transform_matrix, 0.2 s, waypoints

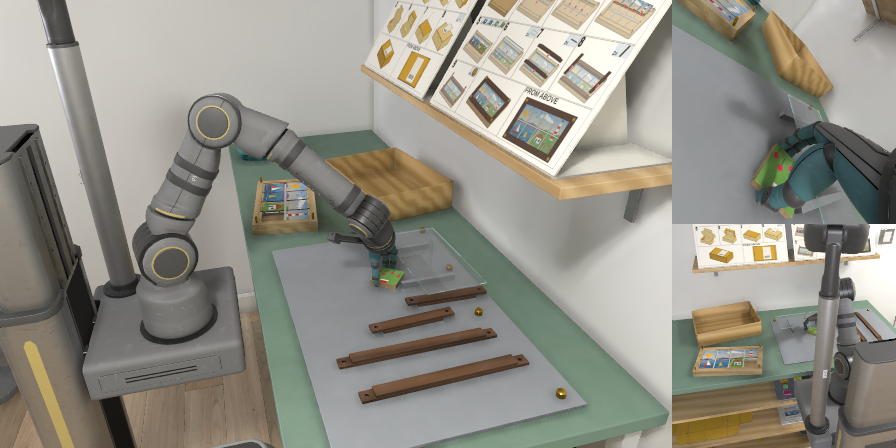R 487 16 23, 1 0 -100, 63 78 0, 53, tips 13 7 104, 18 72 106, 3 73 105. Base. Camera 183 -892 631, 20 87 -45, 97 -24 -3
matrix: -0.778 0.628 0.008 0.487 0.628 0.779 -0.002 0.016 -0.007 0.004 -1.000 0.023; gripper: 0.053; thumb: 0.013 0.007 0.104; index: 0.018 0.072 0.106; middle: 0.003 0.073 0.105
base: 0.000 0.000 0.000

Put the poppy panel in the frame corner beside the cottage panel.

matrix: -0.779 0.628 0.008 0.487 0.628 0.779 -0.002 0.016 -0.007 0.004 -1.000 0.037; gripper: 0.038; thumb: 0.014 0.021 0.103; index: 0.018 0.062 0.105; middle: 0.003 0.067 0.104
